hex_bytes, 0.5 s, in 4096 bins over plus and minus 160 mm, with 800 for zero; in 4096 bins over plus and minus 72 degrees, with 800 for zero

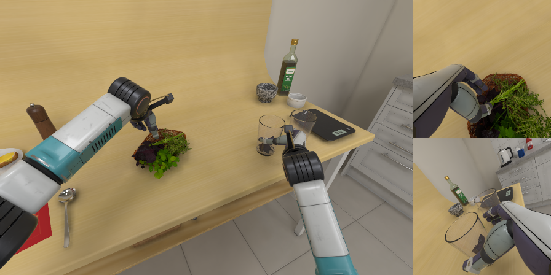R 231 376 522, -40 37 84, 90 0 43, 93, tips 15 -10 122, 21 103 119, 4 105 123, -13 105 119, -28 102 98. L -175 373 535, 17 98 12, 43 3 -90, 27, tips 15 -27 122, 24 -68 123, 6 -69 123, -9 -32 79, -18 -32 70. Camera 470, 0 59 80, 100 0 0

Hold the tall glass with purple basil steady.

7FC7F99848008008000008008008008008008008008008008008008008008008008417D98BD7DF7A17D7B55800800800800800800800800800800800800800800800
